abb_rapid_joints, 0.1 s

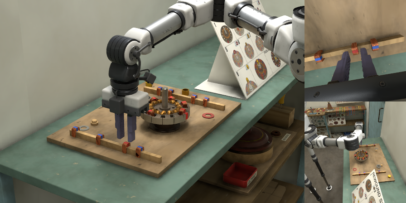R joints 32 100 -96 115 -84 80 -8, 644 189 67, 0 0 -100, -100 1 0, 22. Torso joints 608. Base. Camera -21 1125 656, 49 -78 -40, -85 -53 0
MoveAbsJ [32.0,100.0,-96.2,115.2,-83.6,80.2,-7.5], vmax, fine, tool0;
g_MoveTo 22.1;
Set_torso [608.1];
Set_base [0.0,0.0,0.0];

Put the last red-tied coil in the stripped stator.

MoveAbsJ [32.0,100.0,-96.3,115.2,-83.7,80.1,-7.3], vmax, fine, tool0;
